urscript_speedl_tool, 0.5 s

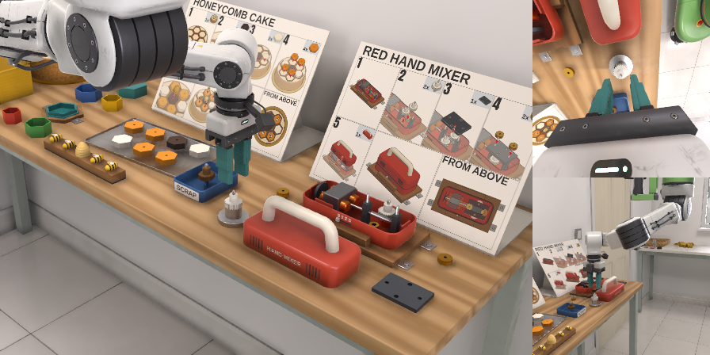R -40 619 1154, 0 100 0, -65 0 -76, 32. Base. Camera 722, 2 48 88, 100 -3 0

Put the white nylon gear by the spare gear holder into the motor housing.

speedl(in_tool([0.001, -0.002, 0.077, 0.00, 0.00, 0.00]), a=5)
rq_move(167)
set_base([0.000, 0.000, 0.000])
